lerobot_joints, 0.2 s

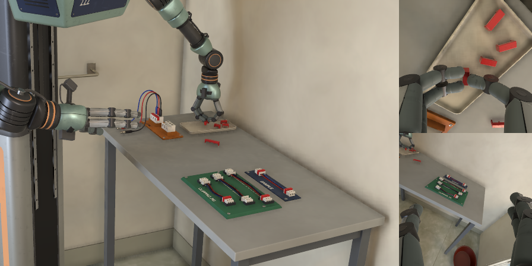R joints -59 43 131 -62 30 136, 246 -132 280, 47 83 -29, 84 -32 45, 126, tips 0 -75 146, 12 74 147, -12 74 147. L joints -37 59 54 92 -42 128, 115 695 26, 0 1 -100, 100 -8 0, 3, tips 0 11 130, 12 -9 131, -12 -9 131. Torso joints 874. Base. Camera 923 -1211 736, -38 86 -34, 90 42 6
{"right_j1.pos": -58.5, "right_j2.pos": 42.5, "right_j3.pos": 131.5, "right_j4.pos": -62.1, "right_j5.pos": 30.0, "right_j6.pos": 135.8, "right_grip.pos": 100, "right_thumb_x.pos": 0.0, "right_thumb_y.pos": -74.9, "right_thumb_z.pos": 145.6, "right_index_x.pos": 11.5, "right_index_y.pos": 73.7, "right_index_z.pos": 146.7, "right_middle_x.pos": -11.5, "right_middle_y.pos": 73.6, "right_middle_z.pos": 146.7, "left_j1.pos": -37.4, "left_j2.pos": 58.6, "left_j3.pos": 53.8, "left_j4.pos": 91.5, "left_j5.pos": -42.0, "left_j6.pos": 128.0, "left_grip.pos": 3, "left_thumb_x.pos": 0.0, "left_thumb_y.pos": 11.0, "left_thumb_z.pos": 129.9, "left_index_x.pos": 11.5, "left_index_y.pos": -9.4, "left_index_z.pos": 130.6, "left_middle_x.pos": -11.5, "left_middle_y.pos": -9.2, "left_middle_z.pos": 131.2, "t1.pos": 873.5, "forward.pos": 0.0, "left.pos": 0.0, "turn_left.pos": 0.0}

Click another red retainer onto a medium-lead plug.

{"right_j1.pos": -58.5, "right_j2.pos": 42.6, "right_j3.pos": 131.5, "right_j4.pos": -62.0, "right_j5.pos": 30.0, "right_j6.pos": 135.8, "right_grip.pos": 100, "right_thumb_x.pos": 0.0, "right_thumb_y.pos": -74.9, "right_thumb_z.pos": 145.6, "right_index_x.pos": 11.5, "right_index_y.pos": 73.6, "right_index_z.pos": 146.8, "right_middle_x.pos": -11.5, "right_middle_y.pos": 73.6, "right_middle_z.pos": 146.8, "left_j1.pos": -49.2, "left_j2.pos": 65.8, "left_j3.pos": 69.4, "left_j4.pos": 88.3, "left_j5.pos": -35.0, "left_j6.pos": 135.0, "left_grip.pos": 0, "left_thumb_x.pos": 0.0, "left_thumb_y.pos": 7.0, "left_thumb_z.pos": 126.9, "left_index_x.pos": 11.5, "left_index_y.pos": -6.1, "left_index_z.pos": 129.5, "left_middle_x.pos": -11.5, "left_middle_y.pos": -5.2, "left_middle_z.pos": 129.2, "t1.pos": 873.5, "forward.pos": -0.1, "left.pos": 0.1, "turn_left.pos": 0.0}
